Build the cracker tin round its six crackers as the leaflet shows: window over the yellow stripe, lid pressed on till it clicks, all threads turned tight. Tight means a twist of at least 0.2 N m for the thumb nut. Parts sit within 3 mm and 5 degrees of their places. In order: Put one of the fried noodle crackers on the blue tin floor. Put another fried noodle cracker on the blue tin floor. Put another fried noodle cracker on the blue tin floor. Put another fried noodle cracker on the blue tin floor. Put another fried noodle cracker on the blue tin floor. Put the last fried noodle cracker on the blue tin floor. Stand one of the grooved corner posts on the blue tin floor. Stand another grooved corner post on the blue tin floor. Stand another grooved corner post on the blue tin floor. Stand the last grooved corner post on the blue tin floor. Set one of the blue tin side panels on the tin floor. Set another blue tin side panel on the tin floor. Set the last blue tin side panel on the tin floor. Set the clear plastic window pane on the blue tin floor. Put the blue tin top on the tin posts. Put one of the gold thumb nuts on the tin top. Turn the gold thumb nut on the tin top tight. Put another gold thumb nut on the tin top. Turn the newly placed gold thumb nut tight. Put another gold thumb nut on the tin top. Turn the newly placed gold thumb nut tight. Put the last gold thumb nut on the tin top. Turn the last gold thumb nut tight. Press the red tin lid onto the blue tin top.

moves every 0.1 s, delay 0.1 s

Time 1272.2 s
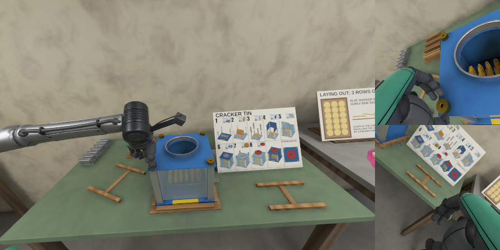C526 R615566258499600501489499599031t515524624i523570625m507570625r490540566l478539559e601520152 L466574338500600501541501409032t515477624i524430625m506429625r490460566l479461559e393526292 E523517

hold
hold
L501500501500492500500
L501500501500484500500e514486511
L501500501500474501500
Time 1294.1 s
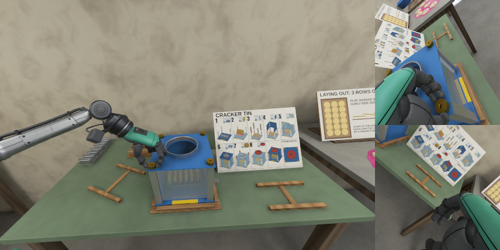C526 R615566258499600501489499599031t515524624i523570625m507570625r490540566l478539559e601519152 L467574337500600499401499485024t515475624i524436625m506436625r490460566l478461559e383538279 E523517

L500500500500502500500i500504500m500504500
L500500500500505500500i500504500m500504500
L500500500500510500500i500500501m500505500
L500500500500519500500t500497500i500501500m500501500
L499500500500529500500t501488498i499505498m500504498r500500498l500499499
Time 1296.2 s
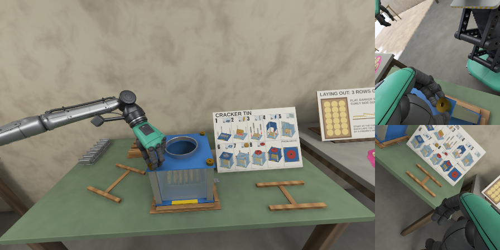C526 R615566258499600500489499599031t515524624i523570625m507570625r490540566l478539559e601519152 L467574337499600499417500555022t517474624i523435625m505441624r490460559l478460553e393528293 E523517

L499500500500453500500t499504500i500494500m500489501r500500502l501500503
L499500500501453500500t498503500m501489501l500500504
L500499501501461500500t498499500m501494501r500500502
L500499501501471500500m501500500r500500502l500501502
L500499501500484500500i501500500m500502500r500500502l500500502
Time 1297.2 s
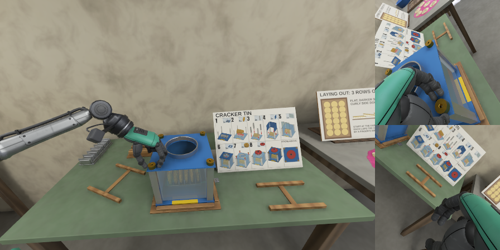C526 R615566258499600501489499599031t515524624i523570625m507570625r490540566l478539559e601519152 L467574337499600499401499484030t515476624i524430625m506431625r490460565l479461560e383538280 E523517

L500500498500520500500
L500500499500523499500
L500500500500515499500
hold
L500499499
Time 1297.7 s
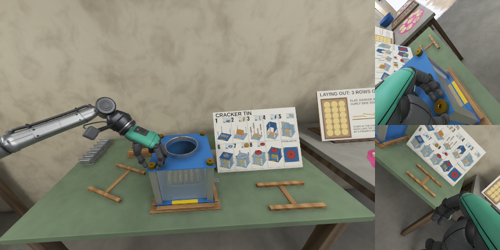C526 R615566258499600500489499599031t515524624i523570625m507570625r490540566l478539559e601519152 L467574337500600499400500508030t515476624i523430625m506431625r490460566l479461560e385536283 E523517

hold
Lt500498500i500502500m500502500
L500500500t500496500i500504500m500504500
Li500504500m500504500
Lt500499500i500504500m500504500
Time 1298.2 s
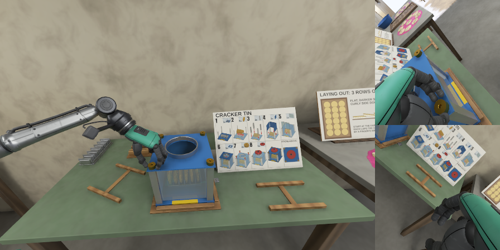C526 R615566258499600501489499599031t515524624i523570625m507570625r490540566l478539559e601519152 L467574337499600499400500508024t515474624i523434625m506435625r490460566l479461560e385536283 E523517

L500500500500501500500t500502500i500504500m500504500
L500500500500502500500i500504500m500504500
L500500500500503501500i500505500m500504500
L500500500500507500500i500505500m500499500
L500500499500513500500i500503500m500499500
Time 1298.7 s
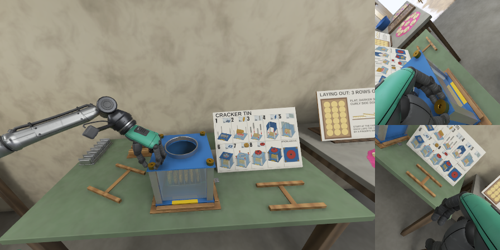C526 R615566258499600501489499599031t515524624i523570625m507570625r490540566l478539559e601519152 L467574337499600499401499513022t515476624i524439626m506438625r490460566l479461560e386535284 E523517

L499500499500522500500t501487498i499505498m500505498r500500499l500500499
L499500500500529500500t502475493i498510496m500512495r500500497l500500497
L500500500500530500500t503467487i497515493m499516492
L500500500500527500500i498516493r500500497l501500497
L500499500500517500500t499469487i498518493m499516493r500500497l501499498
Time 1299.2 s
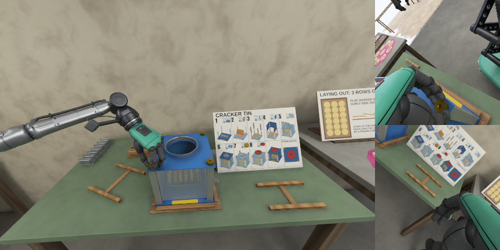C526 R615566258499600500489499599031t515524624i523570625m507570625r490540566l478539559e601519152 L467574336499600499416500554015t520471624i523440625m505440624r490460563l479461557e393531292 E523517

Ll501499498
Lt495471488r500500497l500500498
hold
Lt495470488i495515494r500499497l500500498
hold
Lt494470488l500499498
hold
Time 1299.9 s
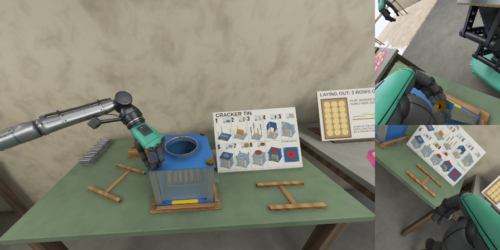C526 R615566258499600501489499599031t515524624i523570625m507570625r490540566l478539559e601519152 L467574336499600499419500559015t520471624i523441625m505440625r490459557l479459552e394530293 E523517

Lt493470487r499499499
hold
Lr499499499l500499499
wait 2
L501499501500512500500t492470487r500498499
L501499500500522500500e515491513
L501499501500526501500
L501499501500523501500
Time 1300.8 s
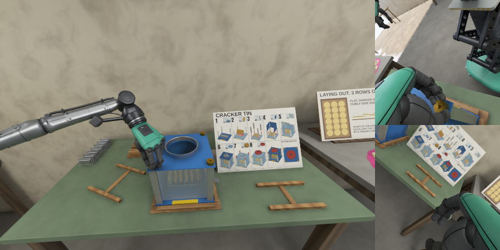C526 R615566258499600501489499599031t515524624i523570625m507570625r490540566l478539559e601519152 L467574336499600499431500573015t519471624i523441625m505440625r490457556l478458551e398528297 E523517

L501499500500515500500t491470487m500516492
hold
hold
Lt489470487
L502499501
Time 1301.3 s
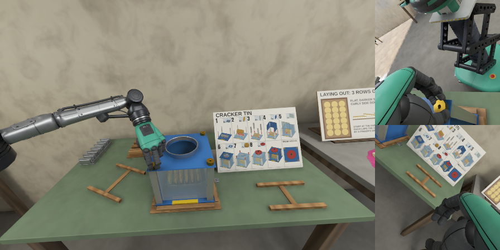C526 R615566258499600501489499599031t515524624i523570625m507570625r490540566l478539559e601519152 L466574336499600499444500583015t519471624i523441625m505440625r490457555l478458551e400527299 E523517

hold
hold
Lt494485495i499508497m501509496
Lt501500500i500501500m500501500
Lt500501500i500499500m500499500
Lt499501500i499498500m499498500
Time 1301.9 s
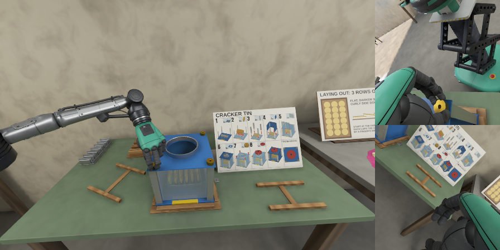C526 R615566258499600501489499599031t515524624i523570625m507570625r490540566l478539559e601519152 L467574336499600499444500583018t521473624i524440626m505440626r490457555l478458551e400527299 E523517

Lt498501500i499498500m500497500
Lt498502500i500498500m500497500
Lt496506500i500491500m500491500r500502504l500501503
Lt495506500i500490499m501492500
Lt496503500r500502507l501502506
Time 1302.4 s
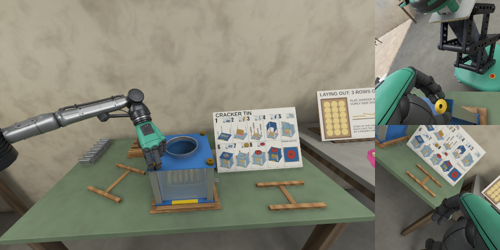C526 R615566258499600501489499599031t515524624i523570625m507570625r490540566l478539559e601519152 L467574336499600499445500583032t517478624i523431625m505431625r490458558l478459553e401527299 E523517

Lt498499500i501498500r500500504
Lm501500500r500500504l500500503
Lr500500502l500500502
Li500501500r500500502l500500502
Lr500500502
hold
